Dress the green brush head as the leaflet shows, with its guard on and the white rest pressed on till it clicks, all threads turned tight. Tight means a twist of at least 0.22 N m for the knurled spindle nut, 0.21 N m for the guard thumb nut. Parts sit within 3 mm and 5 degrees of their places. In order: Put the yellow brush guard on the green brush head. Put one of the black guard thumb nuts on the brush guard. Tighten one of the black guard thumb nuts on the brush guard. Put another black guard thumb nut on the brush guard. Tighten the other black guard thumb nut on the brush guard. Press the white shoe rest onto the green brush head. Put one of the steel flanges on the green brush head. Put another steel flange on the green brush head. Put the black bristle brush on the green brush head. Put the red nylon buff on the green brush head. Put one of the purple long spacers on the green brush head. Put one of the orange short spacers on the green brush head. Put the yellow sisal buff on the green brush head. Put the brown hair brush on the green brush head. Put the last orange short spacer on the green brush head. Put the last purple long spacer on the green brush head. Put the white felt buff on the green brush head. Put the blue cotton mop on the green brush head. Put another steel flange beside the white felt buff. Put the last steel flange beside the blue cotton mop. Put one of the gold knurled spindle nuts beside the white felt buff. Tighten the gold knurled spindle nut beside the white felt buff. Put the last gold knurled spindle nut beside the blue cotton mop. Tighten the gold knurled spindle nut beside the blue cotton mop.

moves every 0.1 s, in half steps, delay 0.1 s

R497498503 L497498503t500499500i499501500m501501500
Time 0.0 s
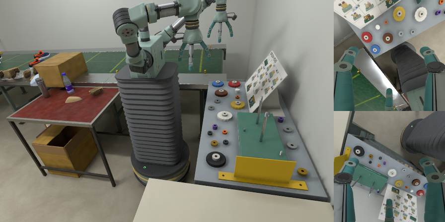C533 R522585481500600500523500597142t500418647i571541647m429541647e452534472 L574584578500600500477500403142t500582647i571459647m429459647e544545639

L501502514500492500500t500491500i492505500m508505500
L509508533500480500500t500488500i490506500m510506500
L518516557500466500500t500489500i490505500m510505500
R499496504 L524522574500454500500t500492500i490505500m509505500
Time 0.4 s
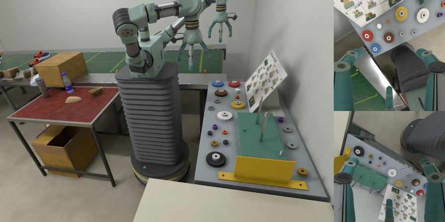C533 R522585481500600500523500597142t500418647i571541647m429541647e452534472 L575585581500600500484500401127t500572647i562464647m438464647e545546641

L524522577500452500500t500494500i490505500m510505500
L519518568500458500500t500495500i491506500m510506500
L511512546500472500500t500495500i491506500m509506500
Lt500493500i490506500m510506500
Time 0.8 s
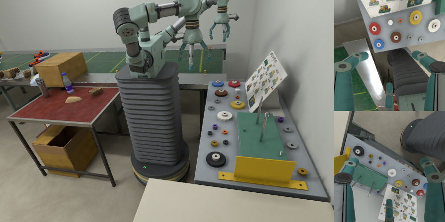C533 R522585482500600500523500597142t500418647i571541647m429541647e452534472 L579589593500600500511500401104t500563647i551471647m449471647e546549652

Lt500492500i490506500m510506500
L499498502t500491500i490506500m510506500
Lt500492500i490506500m510506500
Lt500492500i489506500m511506500
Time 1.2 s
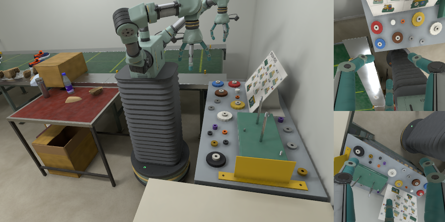C533 R522585481500600500523500597142t500418647i571541647m429541647e452534472 L580590594500600500515500401079t500554647i539478647m461478647e546550654

Lt500492500i489506500m511506500
L496496505t500489500i489506500m511506500
L495494506t500488500i489506500m511506500
Lt500487500i495503500m505503500
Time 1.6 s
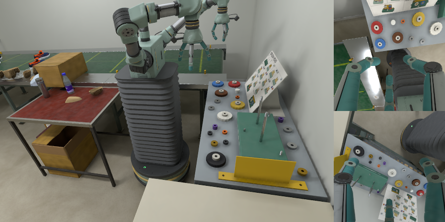C533 R522585481500600500523500597142t500418647i571541647m429541647e452534472 L580590595500600500515500401052t500542647i526485647m474485647e546550654

Lt500487499i495503499m505503499
Lt500487500
Lt500493498i488507496m512507496
Lt500498500i499501500m501500500
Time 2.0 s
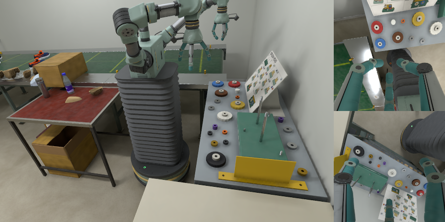C533 R522585481500600500523500597142t500418647i571541647m429541647e452534472 L579589595500600500515500401032t500526647i520488646m480488646e546549654

Lt500494498i494503498m506503498
Lt500498501i505497502m495497502 B503496495
B508489486
L500498497500498500500t500502501 B514481476
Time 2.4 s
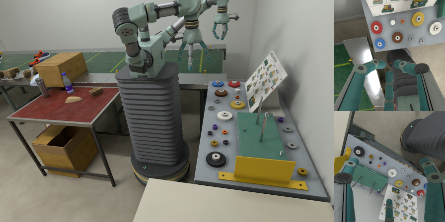C533 R521584480500600500524500597142t500418647i571541647m429541647e452534472 L580589594500600500514500401024t500522646i517490646m483490646e547549653

B519474467
B524466458
B528459450
B531453443
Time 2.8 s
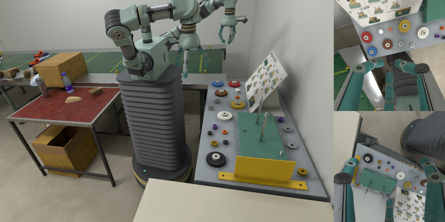C533 R515585459500600500534500594142t500418647i571541647m429541647e446534460 L585589565500600500504500400030t500523647i520488647m480488647e557549631

L493496499 B533449438
B536446433
B538443430
B538441428
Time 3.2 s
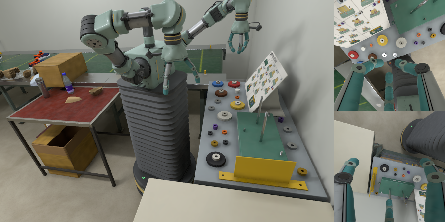C533 R497585424500600500551500586142t500418647i571541647m429541647e430534439 L586589515500600500485500401030t500523647i520488647m480488647e571549588

B538441428
B538442429
B537444432
B535448437
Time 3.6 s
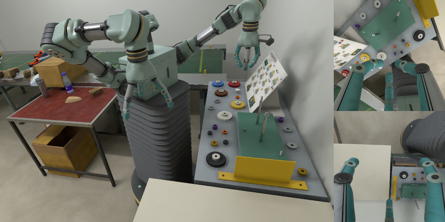C533 R470585388500600500568500573142t500418647i571541647m429541647e407534418 L576589458500600500465500406030t500523647i520488647m480488647e577549533

B532453442
B528458448
B524464456
B520471464
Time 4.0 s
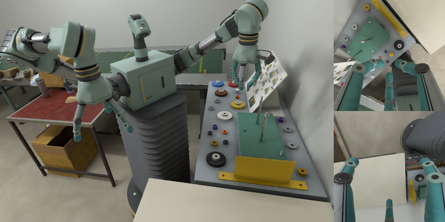C533 R443585365500600500579499561142t500418647i571541647m429541647e385534405 L560589417500600501450500414030t500523647i520488647m480488647e573549489

B515479473
B509487483
hold
hold
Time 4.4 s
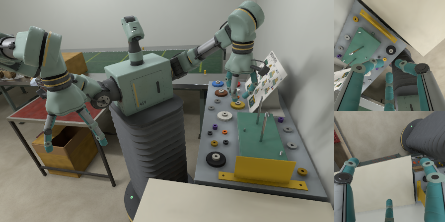C533 R431585357501600500584499555142t500418647i571541647m429541647e374534400 L551589400500600501444501417030t500523647i520488647m480488647e568549468

hold
hold
hold
hold
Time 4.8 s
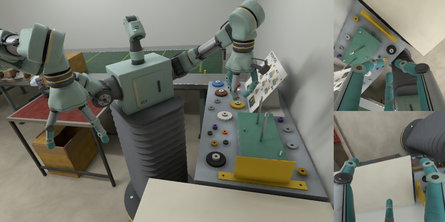C533 R432585359500600500583500555142t500418647i571541647m429541647e374534400 L552589402500600500444500417030t500523647i520488647m480488647e568549468

hold
hold
hold
hold
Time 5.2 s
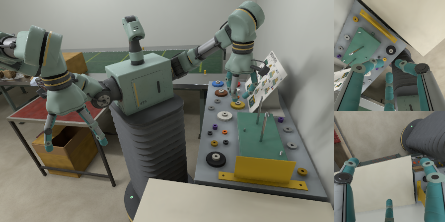C533 R431585358500600500583500555142t500418647i571541647m429541647e374534399 L551589401500600500444500417030t500523647i520488647m480488647e568549467

hold
hold
L511518496500496500500
L523540491500490500500
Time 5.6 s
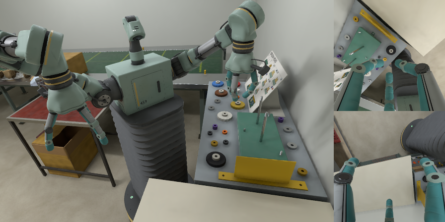C533 R431585358500600500583500555142t500418647i571541647m429541647e374534399 L551589401500600500444500417030t500523647i520488647m480488647e568549467

L540568483500484500500
L552588478500480500500
L560602474500478500500
L561608473500478500500
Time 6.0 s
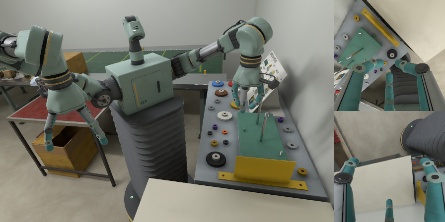C533 R431585358500600500583500555142t500418647i571541647m429541647e374534399 L558602398500600501452500412030t500523647i520488647m480488647e572556466

L560610472498478499500
L559610473498478499500
L557610475498478499500
L554610475498480499500
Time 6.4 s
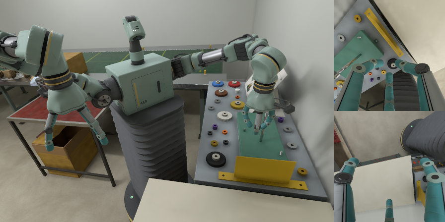C533 R431585358500600500583500555142t500418647i571541647m429541647e374534399 L569622392500600501464501407030t500523647i520488647m480488647e576569462

L549602478498482499500
L541590482498484499500
L529566487
L519544492498494499500
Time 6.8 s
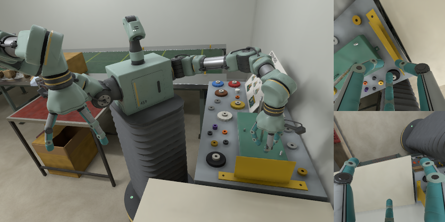C533 R432585358500600500583500555142t500418647i571541647m429541647e374534399 L578640388500600501475500403030t500523647i520488647m480488647e579580459

L511524496498496499500
L507512501
L504504501
L502500501
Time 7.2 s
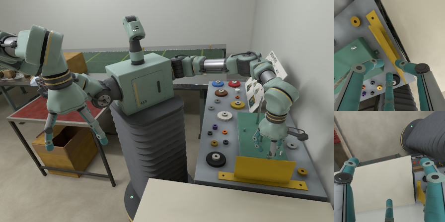C533 R431585358500600500583500555142t500418647i571541647m429541647e374534399 L580645387500600500477500403030t500523647i520488647m480488647e579585458

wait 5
L497496503
hold
hold
hold
L495510503
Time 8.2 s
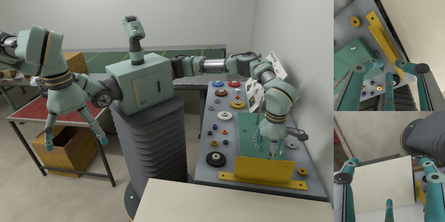C533 R431585358500600500583500555142t500418647i571541647m429541647e374534399 L580645387501600500477500403030t500523647i520488647m480488647e579585458

L492522504499502502500t500496500i496502500m504503500
L492540504t500495500i495503500m505503500
L497552503t500495500m505503500
L500556503t500495500i495503500m505503500
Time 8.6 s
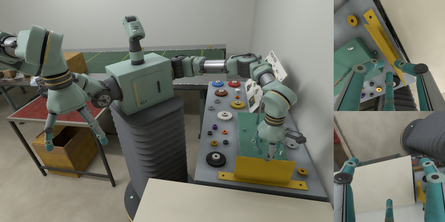C533 R431585358500600500583500555142t500418647i571541647m429541647e374534399 L579648387500600500477500403024t500520647i518490647m483490647e579587458

L500552503t500495500i495503500m505503500
L497534503500500500500t500495500i495503500m505503500
L497516503t500495500i495503500m505503500
Lt500495500i495503499m505503499
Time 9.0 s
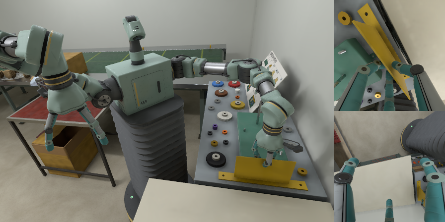C533 R432585358500600500583500555142t500418647i571541647m429541647e374534399 L579658387500600500477500403011t500514647i512493647m488493647e580593457

Lt500495500i495503499m501501499
Lt500500499i494504499
Lt500501499
Lt500493497i494505496m507505496
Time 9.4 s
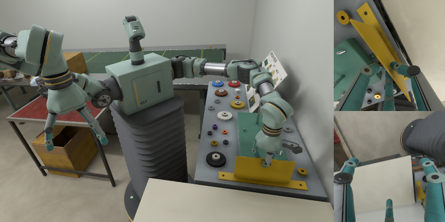C533 R431585358500600500583500555142t500418647i571541647m429541647e374534399 L579658387500600500477500403006t500511647i508494648m490494647e580593457

L500494503t500484493i485510489m517510490
L502474501500498500500t500478488i477515480m524514482
L506446499500492500500t500478486i476516478m524515481
L518412491500478500500i477516479
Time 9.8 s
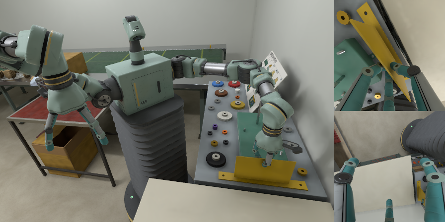C533 R432585358500600500583500555142t500418647i571541647m429541647e374534399 L579658387500600500477500403000t500510647i505495646m494495645e580593457

L528388485500464500500i477515480
L539378478500452500500
L548376477500444500500
L557382487498438499500
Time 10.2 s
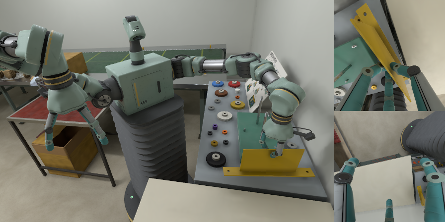C533 R432585358500600500583500555142t500418647i571541647m429541647e374534399 L583641384500600500495500400000t500509646i505495646m494495645e576583454

L566394505498432499500
L573422537498428499500
L576452568500426500500
L577484595501430498500
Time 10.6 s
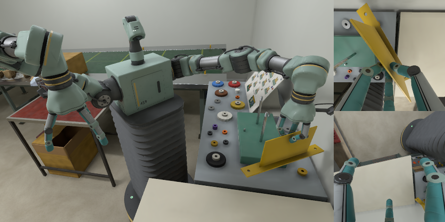C533 R431585358500600500583500555142t500418647i571541647m429541647e374534399 L595623383499600500535500406000t500509646i505495646m494495645e569575449

L573508610500436500500
L567522617500440500500e577522608
L558528618500444500500
L547528622500446500500
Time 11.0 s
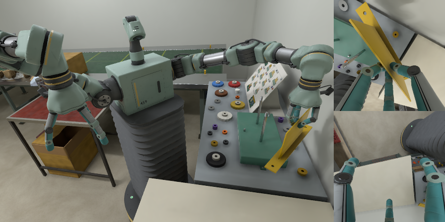C533 R432585358500600500583500555142t500418647i571541647m429541647e374534399 L608623400500600500570500428000t500509646i505495646m494495645e581575465

L537526624500448500500
L526526628502452501500
L516526628502456501500
L504522620500462500500
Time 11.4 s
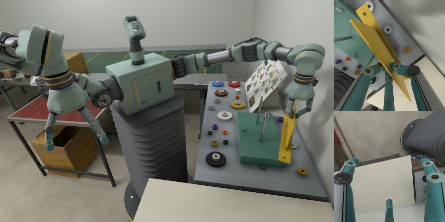C533 R432585358500600500583500555142t500418647i571541647m429541647e374534399 L616629422500600500589500454000t500509646i505495646m494495645e591580488

L496518606500468500500
L492512579500476500500
L491508552502484501500
L491502529
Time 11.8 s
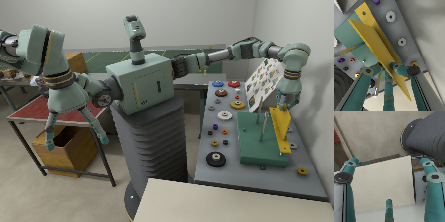C533 R432585358500600500583500555142t500418647i571541647m429541647e374534399 L616634441500600499597500474000t500509646i505495646m494495645e594584508

L494498516502496501500
hold
L498494506
hold
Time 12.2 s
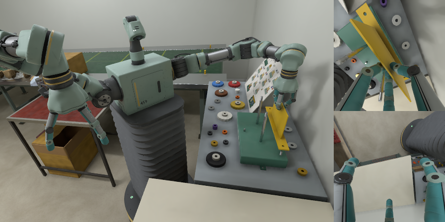C533 R432585358500600500583500555142t500418647i571541647m429541647e374534399 L616635445500600500597500478000t500509646i505495646m494495645e594585512

hold
hold
hold
hold
hold
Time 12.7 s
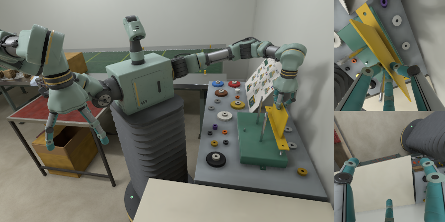C533 R432585358500600500583500555142t500418647i571541647m429541647e374534399 L616635445499600500597501478000t500509646i505495646m494495645e594585512

hold
L494494498
hold
hold
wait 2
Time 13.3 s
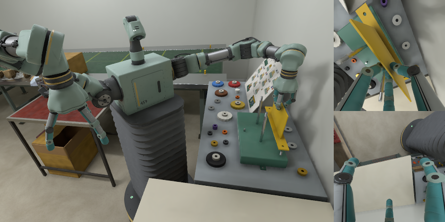C533 R432585358500600500583500555142t500418647i571541647m429541647e374534399 L616635445499600500597501478000t500509646i505495646m494495645e594585512

hold
hold
hold
L494496501498502496500
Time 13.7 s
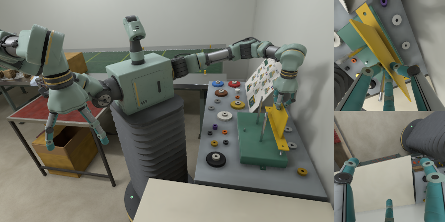C533 R432585358500600500583500555142t500418647i571541647m429541647e374534399 L616635445499600500597501478000t500509646i505495646m494495645e594585512

L492500501496502492500
L492508501
L496512502498502496500
L496514502
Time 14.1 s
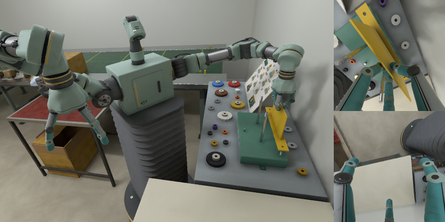C533 R432585358500600500583500555142t500418647i571541647m429541647e374534399 L615636445503600499597497477000t500509646i505495646m494495645e594586513

L497512500
L497510500
L497506500
L496506502
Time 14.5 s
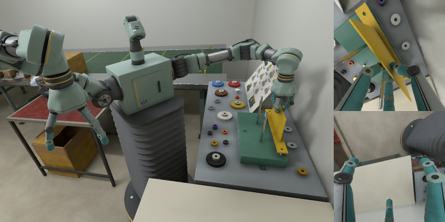C533 R432585358500600500583500555142t500418647i571541647m429541647e374534399 L615639445503600499597497476000t500509646i505495646m494495645e595588513

L496508502
L497514503
L497518503
L499518502
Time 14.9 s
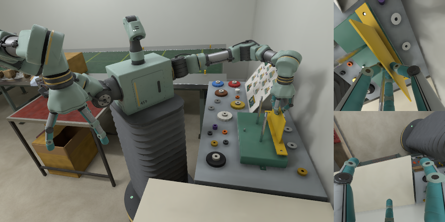C533 R432585358500600500583500555142t500418647i571541647m429541647e374534399 L615642445503600499597497476000t500509646i505495646m494495645e595589514

L497514500
L497506500
hold
hold
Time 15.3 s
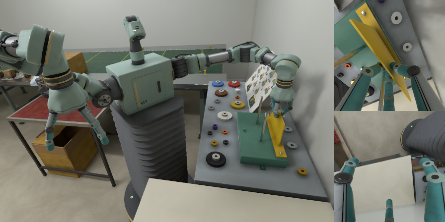C533 R432585358500600500583500555142t500418647i571541647m429541647e374534399 L615646445503600499597497476000t500509646i505495646m494495645e595591514

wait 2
Lt500489494i488508491m512508492
L499486502t500499500i499500500m501500500
L496468502t500501500i501499500m499499500
L493444502500502500500t500502500i502499500m498499500
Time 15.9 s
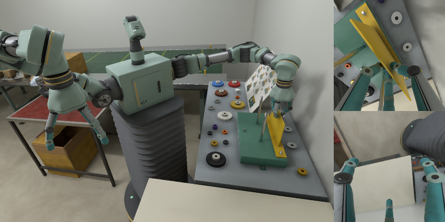C533 R432585358500600500583500555142t500418647i571541647m429541647e374534399 L615645445503600499597497476003t500511647i506494647m493494646e595591514

L480420502501514498500t500503499i502499499m497499499
L460406501501528498500t500507499i508497499m493497500
L429412501504546498500t500516499i515493500m485493501
L402430502504558498500t500516500i517492501m484492501
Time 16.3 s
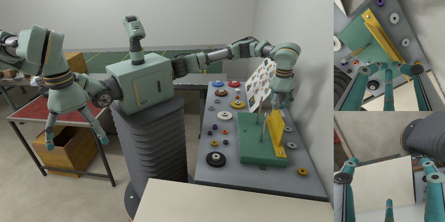C533 R432585358500600500583500555142t500418647i571541647m429541647e374534399 L611632445504600499594496466013t500517646i511492646m488492645e594585514

L382466504506564499500
L371498505506564499500
L368522505506564499500i503499500
L370536504506564499500
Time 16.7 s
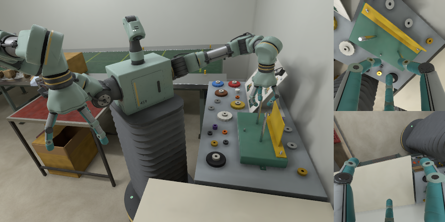C533 R432585358500600500583500555142t500418647i571541647m429541647e374534399 L591626445505600500574497433043t500530646i525485647m475485646e593580514

L378554503506564499500m499500500
L389572502504566501500
L409594503504564501500
L429610504504560501500
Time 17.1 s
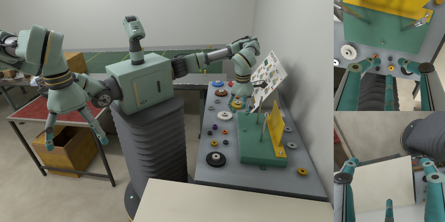C533 R432585358500600500583500555142t500418647i571541647m429541647e375534399 L570637445506600502542499409044t500531646i526485647m474485646e594583509

L448620504504554501500
L462624502504550501500
L472618503502544501500
L476606504502538501500e500546474
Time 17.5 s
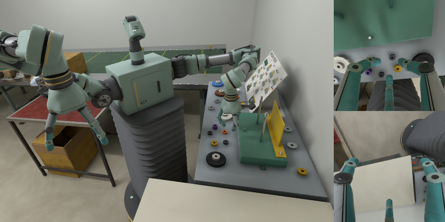C533 R432585358500600500583500555142t500418647i571541647m429541647e375534399 L561658445507600503510502401045t500531646i526485647m474485646e595592503

L482578503500528500500e501532483
L487552503500520500500e498526483
L493530502500512500500e499518492
L496516502
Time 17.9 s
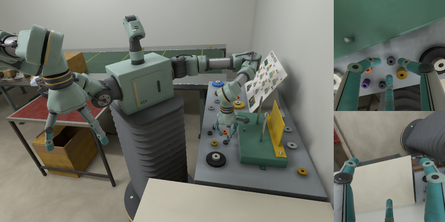C533 R432585358500600500583500555142t500418647i571541647m429541647e374534399 L558672445507600502493503400045t500531646i526485647m474485646e595599499

L499506502500504500500
hold
hold
hold
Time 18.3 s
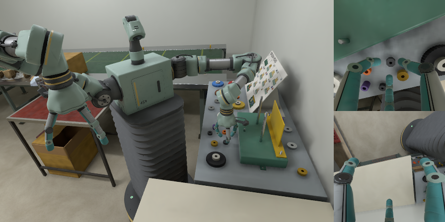C533 R432585358500600500583500555142t500418647i571541647m429541647e374534399 L558674445507600502490503401045t500531646i526485647m474485646e595600499

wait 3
L500498503
hold
hold
L497506500
L494518501
L494532501
L496538502t500496500i496502500m503502500
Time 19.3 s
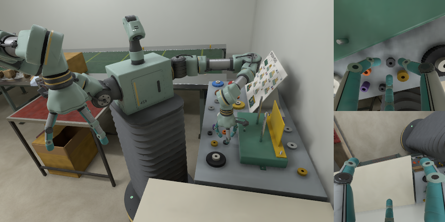C533 R432585358500600500583500555142t500418647i571541647m429541647e374534399 L558675445507600502490503400045t500531646i526485647m474485646e595601498

L499534502t500488500i489506500m510506500
L499524502t500488500i489506500
Lt500489500i490506500m510506500
Lt500497499i495503498m505503499
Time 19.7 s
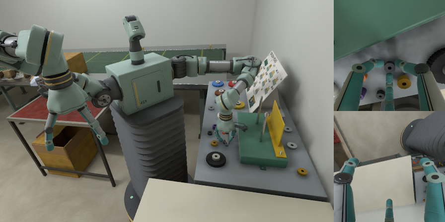C533 R432585358500600500583500555142t500418647i571541647m429541647e374534399 L557682445507600503491503401027t500521647i518489647m481489647e595605497

Lt500493496i490506494m510506495
Lt500489494i484509490m515509491
Lt500488494i484509491m516509491
Li485508492
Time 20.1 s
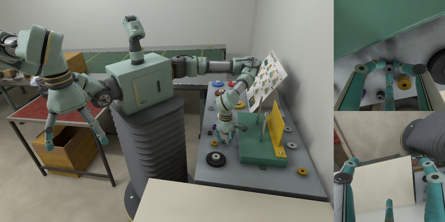C533 R432585358500600500583500555142t500418647i571541647m429541647e374534399 L557682445507600502491503400021t500518646i516491646m483490646e595605497

hold
L499494502500498500500
L500474497i485507492
L503452487500496500500
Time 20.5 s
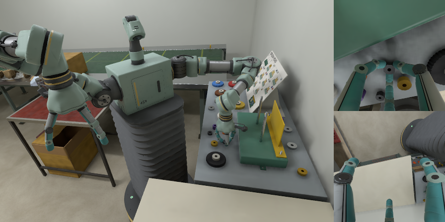C533 R432585358500600500583500555142t500418647i571541647m429541647e374534399 L557682445507600503491503400021t500518646i516492646m483490646e595605497

L507438457500490500500
L513436425500484500500
L520436400501478498500
L528438391501474498500
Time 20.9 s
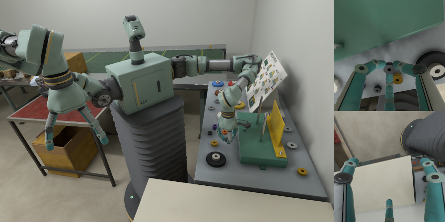C533 R432585358500600500583500555142t500418647i571541647m429541647e374534399 L559673439507600503496503400021t500518646i516491646m483490646e594600493

L544442394501472498500
L557444399498472499500
L575448409500474497500
L589452418500474497500
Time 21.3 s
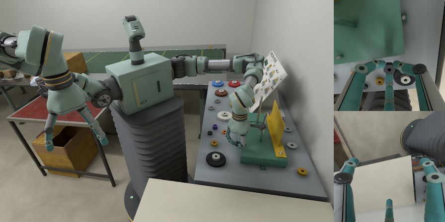C533 R432585358500600500583500555142t500418647i571541647m429541647e374534399 L566663419506600505513504401020t500518646i516492646m483490646e591595480

L599456424500474497500
L604460430500474497500
L610468448500472497500
L615476471500472497500
